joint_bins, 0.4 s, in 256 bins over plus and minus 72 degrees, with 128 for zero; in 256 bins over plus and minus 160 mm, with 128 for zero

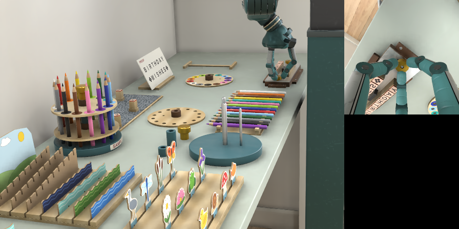R joints 78 -19 105 -40 -91 -83, 47 -186 38, 0 0 -100, 99 11 0, 19, tips 0 -16 152, 17 10 153, -15 9 152. Torso joints 839. Base. Camera -179 1640 515, 30 -90 -31, -95 -29 -6

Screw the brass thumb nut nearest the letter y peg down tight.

135 137 121 138 100 162 22 128 130 127 126 128 127 131 126 125 128 128 128 128
